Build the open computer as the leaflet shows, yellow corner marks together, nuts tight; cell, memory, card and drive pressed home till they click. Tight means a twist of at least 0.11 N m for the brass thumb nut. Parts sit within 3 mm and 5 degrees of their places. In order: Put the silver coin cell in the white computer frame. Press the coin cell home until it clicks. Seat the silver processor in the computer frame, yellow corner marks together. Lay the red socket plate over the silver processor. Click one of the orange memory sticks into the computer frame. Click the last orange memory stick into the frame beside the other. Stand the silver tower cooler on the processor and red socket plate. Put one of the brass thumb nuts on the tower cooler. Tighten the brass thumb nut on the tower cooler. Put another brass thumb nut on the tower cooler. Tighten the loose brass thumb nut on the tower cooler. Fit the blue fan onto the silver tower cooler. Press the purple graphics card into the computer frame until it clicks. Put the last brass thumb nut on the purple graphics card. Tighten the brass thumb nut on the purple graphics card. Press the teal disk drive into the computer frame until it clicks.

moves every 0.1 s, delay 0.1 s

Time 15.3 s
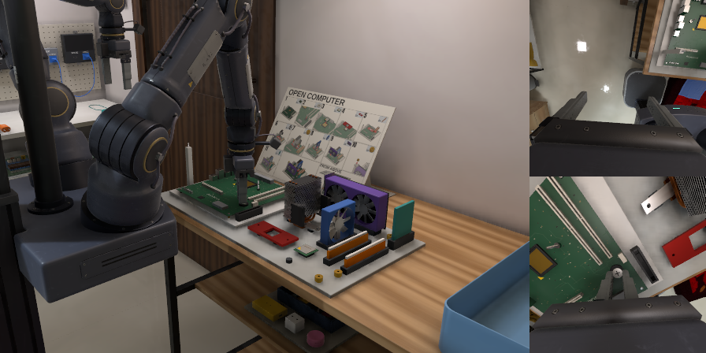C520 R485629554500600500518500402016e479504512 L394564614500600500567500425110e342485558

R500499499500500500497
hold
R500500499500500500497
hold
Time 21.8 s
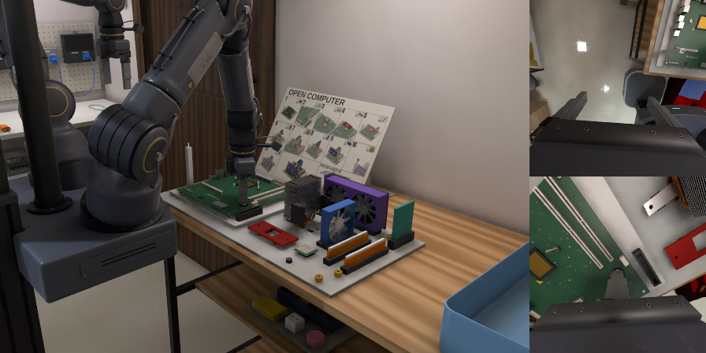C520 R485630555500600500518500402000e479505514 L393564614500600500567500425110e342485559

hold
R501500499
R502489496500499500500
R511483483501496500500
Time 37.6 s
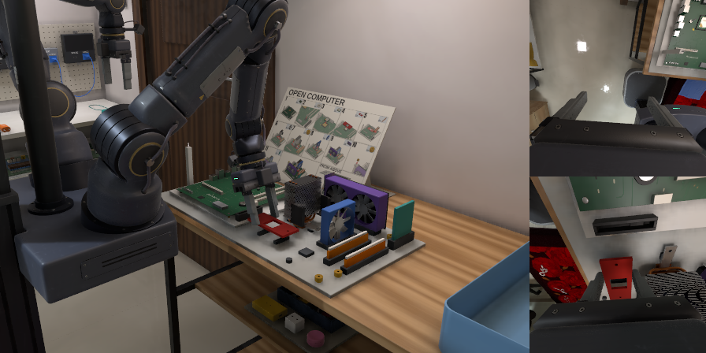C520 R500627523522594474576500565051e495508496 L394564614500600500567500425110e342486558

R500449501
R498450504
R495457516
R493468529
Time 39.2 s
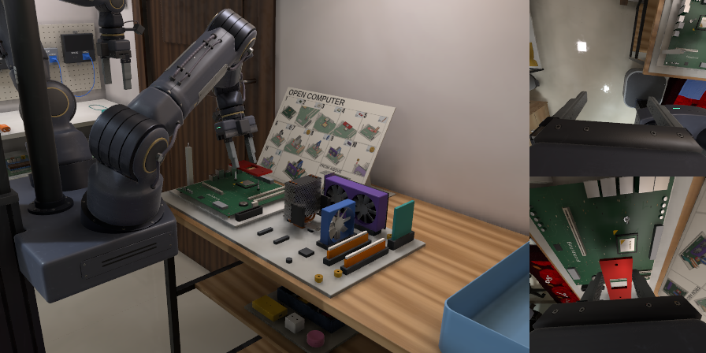C520 R485615585523594473576500565051e480523529 L394564614500600500567500425110e342486558

R494516526
R498515512
R500509504
hold
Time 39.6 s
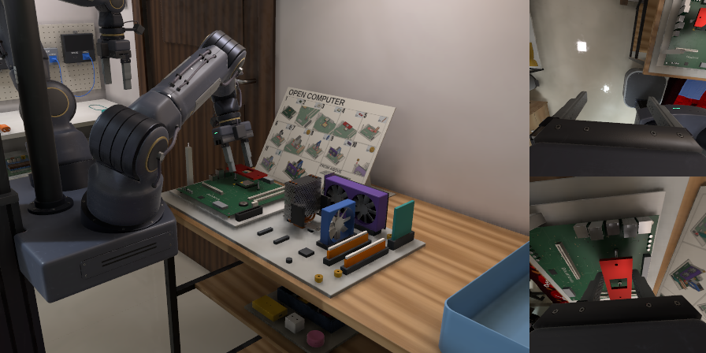C520 R483622595523594474576500565051e474534539 L394564614500600500567500425110e342486558

hold
hold
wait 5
R500502498
R500505498
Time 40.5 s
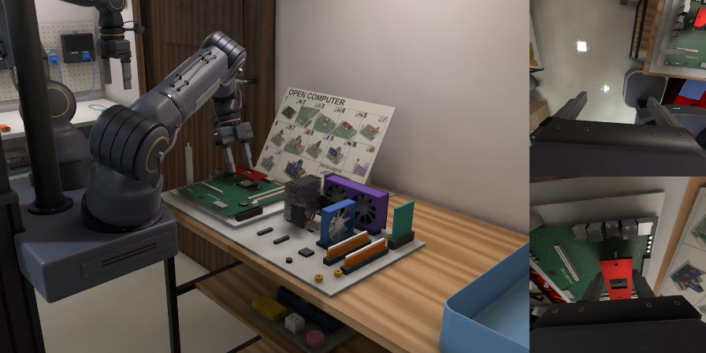C520 R483622596523594474576499565051e474535539 L394564614500600500567500425110e342486558

R500506498
R500505499
R500503499
hold
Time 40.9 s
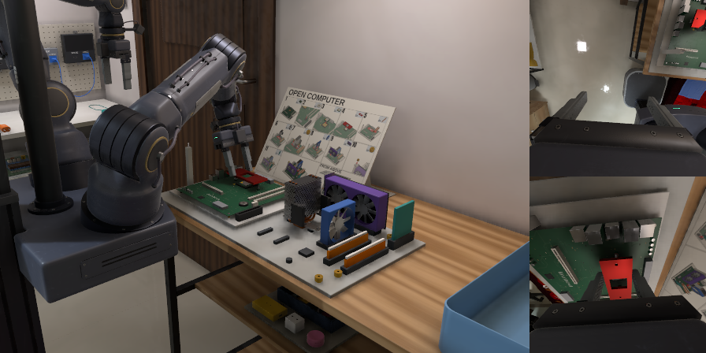C520 R483625595523594474576500565051e474536540 L394564614500600500567500425110e342486558

hold
R500505499
R500511499e503510502
R500512499
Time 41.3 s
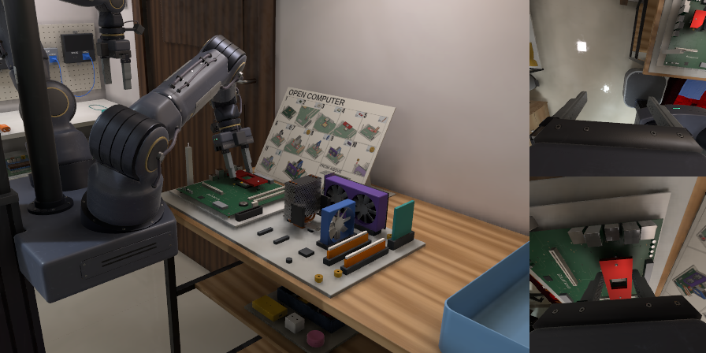C520 R483627595523594474576500565051e475538540 L393564614500600500567500425110e342486558

R500508499
hold
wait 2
R500501498500500500511
hold
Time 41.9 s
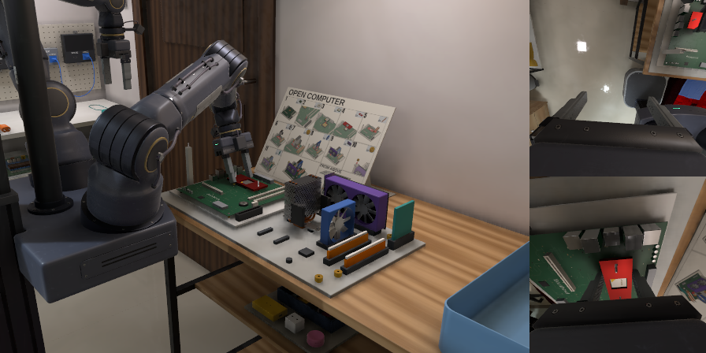C520 R483629596523594474576500565051e475540541 L394564614500600500567500425110e342486558

hold
hold
R500499499
hold
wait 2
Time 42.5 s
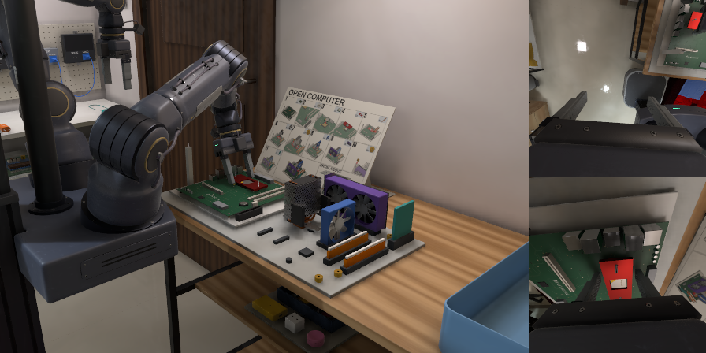C520 R483630595523594474576500565062e475540541 L394564614500600500567500425110e342486558

R500486498500500501495
R502471495500501501500
R508463486501505500500
R514462476502509501500
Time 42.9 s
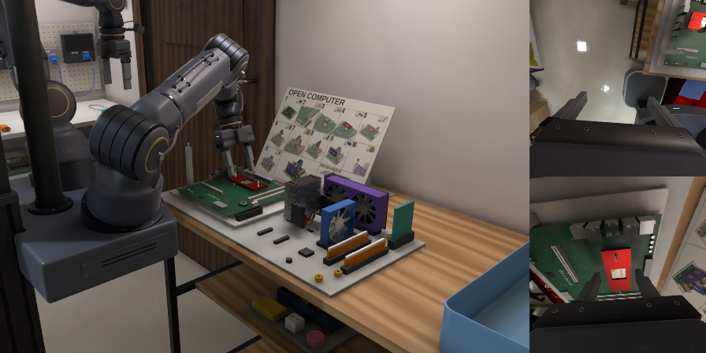C520 R484622594522594474577500564061e476536539 L394564614500600500567500425110e342486558

R520471465502513502495
R525481458503516502500
R526488456503518502495
R526490456503519502500
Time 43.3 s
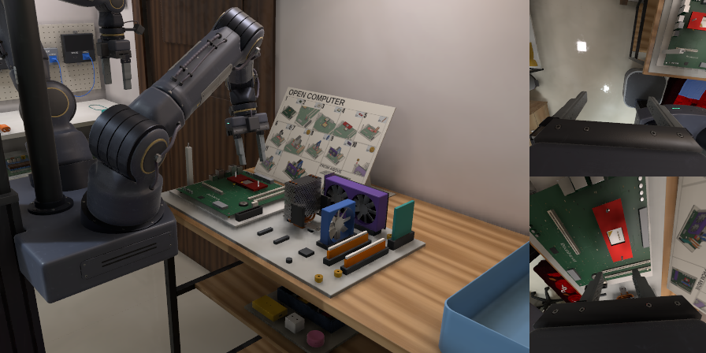C520 R493611579514596474589499546047e484522525 L394564614500600500566500425110e342486558

R527491455504519502495e522482458
R527491455504519502500
R526490457504518501495
R527490457504518501500
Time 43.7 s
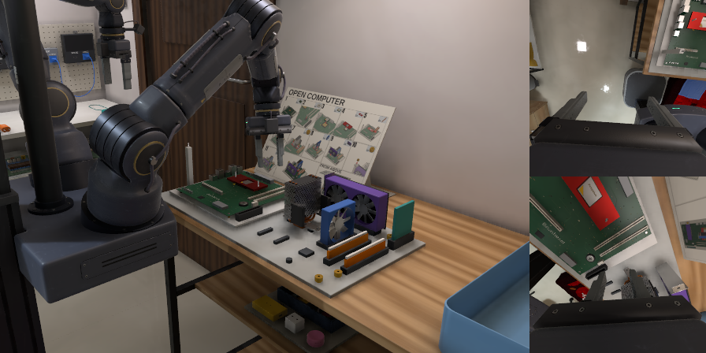C520 R505607560504597477598500519037e493513507 L394564614500600500567500425110e342486558

R526491457504518501495
R526491457504519500500
R527490456504519499496
R527491457504518499500
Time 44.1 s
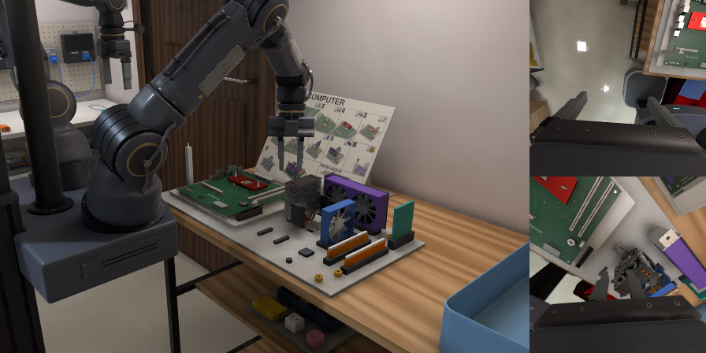C520 R517603541499599483600500491028e495506489 L394564614500600500567500425110e342486558

R528491457504518500500
R528490457504519499500
R527490458503518498500
R528491457503518498500
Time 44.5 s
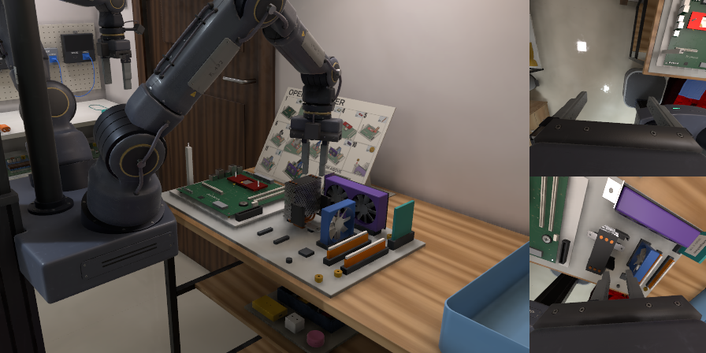C520 R529599522496599490593500463028e493501474 L394564614500600500567500425110e342486558

R528494457504518498500
R527500458504519498500
R524516463503519498500e506506484
R519532471503517497500
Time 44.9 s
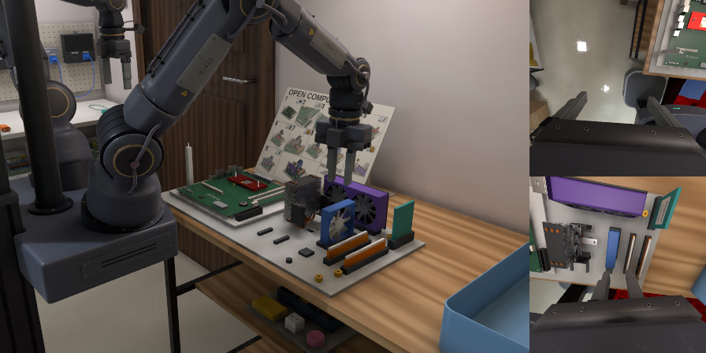C520 R541598504497600497579500438028e491499464 L394564614500600500567500425110e342486558

R511544484502514497500
R504547493501510498500
R500538498501505499500
R499528499501503499500
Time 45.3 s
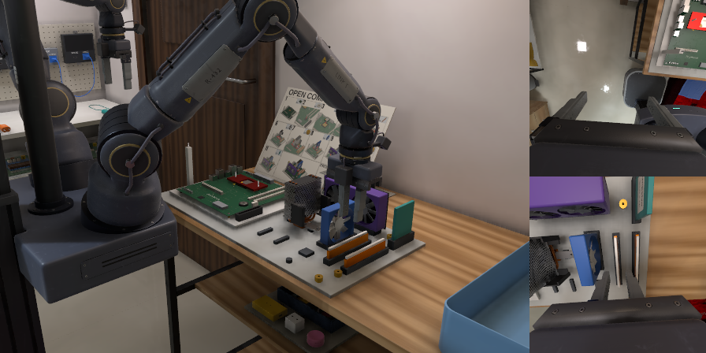C520 R545618498499600500566500425028e498505463 L394564614500600500567500425110e342486559

R499513500
hold
R499499500
hold
R499501500
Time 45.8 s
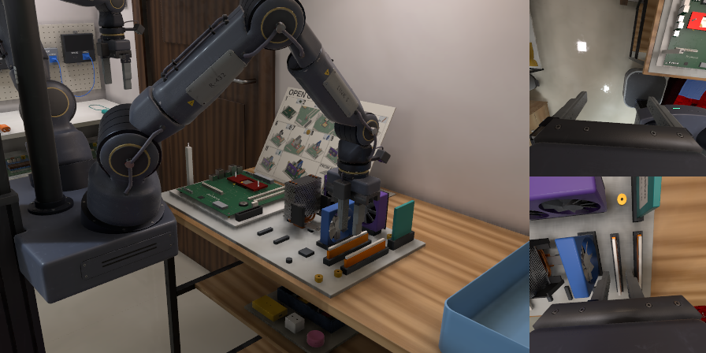C520 R545623498500600501565500424028e501508464 L394564614500600500567500425110e342486558

R498510500
R498519501499499501500
R499520500
R499517500
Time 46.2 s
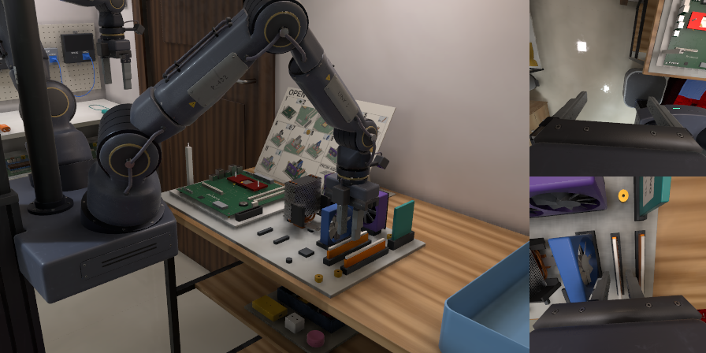C520 R545627498500600500565500424028e503511466 L394564614500600500567500425110e342486558

R500509499
hold
hold
R499499500500500499472
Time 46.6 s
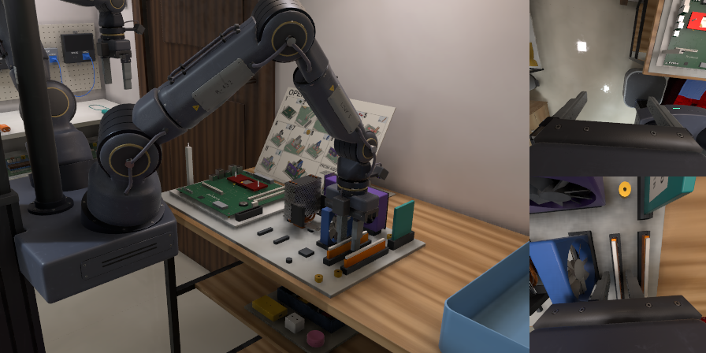C520 R545632498499600500565500424028e505514467 L394564614500600500567500425110e342486558

hold
hold
hold
hold
